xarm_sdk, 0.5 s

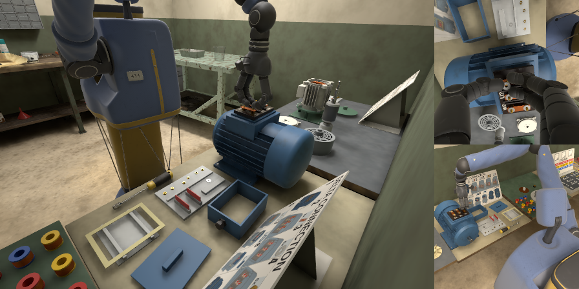R 698 134 275, -1 0 -100, -99 11 1, 5, tips 0 -16 159, 15 9 159, -15 15 160. Camera 1155 -418 534, -65 57 -51, 65 76 2
arm.set_servo_cartesian([697.7, 134.4, 275.1, 179.7, -0.3, -96.3])
arm.set_gripper_position(29)
arm.move_thumb(0.0, -15.9, 158.9)
arm.move_index(15.2, 9.1, 159.2)
arm.move_middle(-15.2, 14.7, 160.2)

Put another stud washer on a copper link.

arm.set_servo_cartesian([696.9, 135.4, 271.3, 179.8, -0.2, -96.3])
arm.set_gripper_position(0)
arm.move_thumb(0.0, -12.8, 157.5)
arm.move_index(15.2, 9.1, 159.1)
arm.move_middle(-15.2, 10.7, 158.2)
